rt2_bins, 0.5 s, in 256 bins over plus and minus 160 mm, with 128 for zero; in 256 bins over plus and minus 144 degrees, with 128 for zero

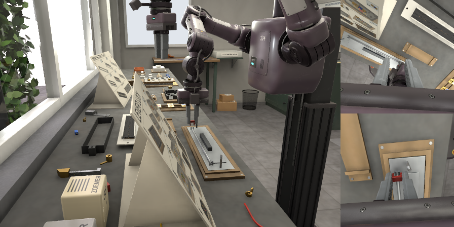R 408 68 872, 0 -1 -100, -100 0 0, 17. L 527 149 1127, 0 0 -100, 41 -91 0, 27. Base. Camera 592 994 1191, -10 -95 -30, -99 11 -1

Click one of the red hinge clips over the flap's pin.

0 128 128 115 128 128 128 235 128 128 128 128 128 128 192 128 128 128
